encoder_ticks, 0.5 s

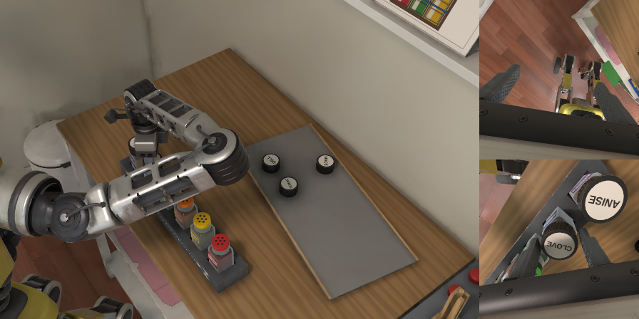R joints 130 57 -123 126 -73 80 133, 345 -225 937, 0 0 -100, 95 31 0, 57. L joints -13 139 42 98 141 -100 37, 348 249 1169, 0 0 -100, 0 -100 0, 110. Torso joints 336. Base. Camera -479 -719 1973, 64 21 -74, 31 -95 0
3523,2701,643,3485,1221,2953,3560,57,1905,3628,2528,3162,3651,916,2469,110,336,0,0,2048

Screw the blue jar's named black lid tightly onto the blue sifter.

3485,2715,690,3486,1206,2975,2914,57,1905,3629,2529,3162,3651,915,2469,110,336,0,0,2048
